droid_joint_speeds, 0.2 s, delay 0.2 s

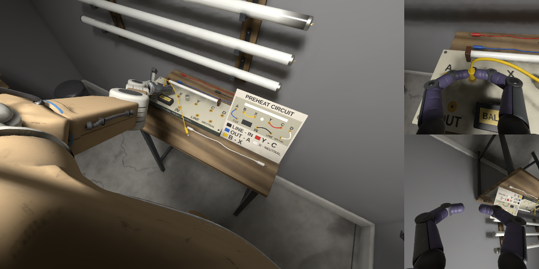R joints 84 94 -103 139 -35 -22 5, 344 -349 988, 58 27 -76, -42 91 0, 25, tips 0 -21 130, 0 20 130. L joints 50 8 94 38 -6 -38 5, 585 555 821, 81 14 -57, 16 -99 -2, 7, tips 0 12 129, 0 -11 130. Torso joints 565. Base. Head 31 56. Camera 77 35 1422, 48 28 -83, 51 -86 0

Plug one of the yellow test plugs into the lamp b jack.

[0.00, 0.00, 0.00, 0.00, 0.00, 0.00, 0.00, 0.80, 0.000, 0.000, 0.000, 0.000, 0.000, 0.000, -0.02, 0.03, 0.01, -0.06, -0.02, 0.04, 0.00, 1.00, 0.000, 0.000, 0.000, 0.000, 0.000, 0.000, 0.000, 0.000, 0.000, 0.00, 0.00, 0.00]
